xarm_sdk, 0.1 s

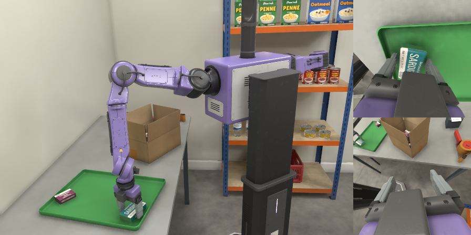R 425 -188 299, 21 76 -61, 96 -27 0, 94. L 38 578 23, 4 -6 -100, 85 53 0, 77. Base. Camera -938 866 777, 83 -44 -35, -48 -88 -4
right.set_servo_cartesian([424.5, -188.1, 299.3, 179.7, -52.1, 74.8])
right.set_gripper_position(847)
left.set_servo_cartesian([38.0, 577.9, 23.2, 179.9, 4.0, 121.9])
left.set_gripper_position(695)
base.move(0.0, 0.0, 0.0)

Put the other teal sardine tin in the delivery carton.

right.set_servo_cartesian([424.4, -187.6, 299.3, 179.7, -52.1, 74.9])
right.set_gripper_position(846)
left.set_servo_cartesian([37.7, 578.4, 19.9, 179.9, 4.1, 121.9])
base.move(-0.1, 0.0, 0.0)
